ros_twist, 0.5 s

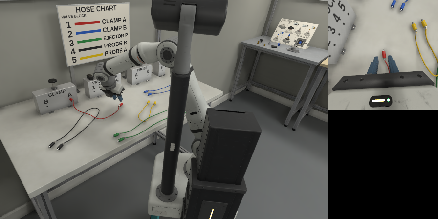R 364 460 920, 48 -14 -87, -30 -95 -1, 28. Base. Camera -629 168 1513, 84 3 -54, 8 -99 7

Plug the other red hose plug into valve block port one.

twist: {linear: {x: 0.027, y: -0.013, z: -0.069}, angular: {x: 0.00, y: 0.00, z: 0.02}}
gripper: {position: 0.028}
cmd_vel: {linear: {x: 0.000, y: 0.000}, angular: {z: 0.000}}
